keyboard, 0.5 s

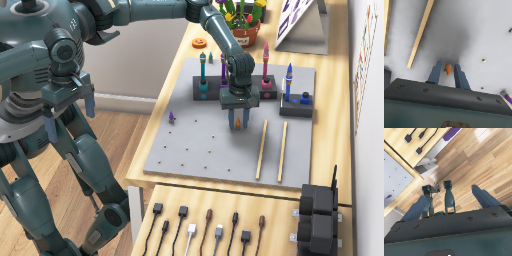R -288 877 1211, 0 100 0, -60 0 -80, 110. L 130 1135 1562, 0 100 1, -99 0 -12, 30. Base. Camera 1967, 0 59 81, 100 1 0

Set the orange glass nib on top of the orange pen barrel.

L> f3 x18
